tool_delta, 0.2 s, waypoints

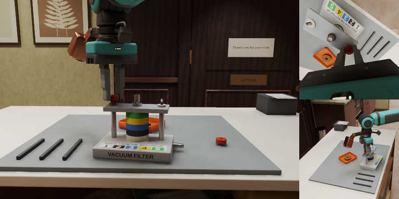R -86 88 571, 0 100 0, -77 0 -64, 24. Base. Camera 231, 0 17 99, 100 0 0

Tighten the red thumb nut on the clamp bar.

R500500500500500578476 B500500500
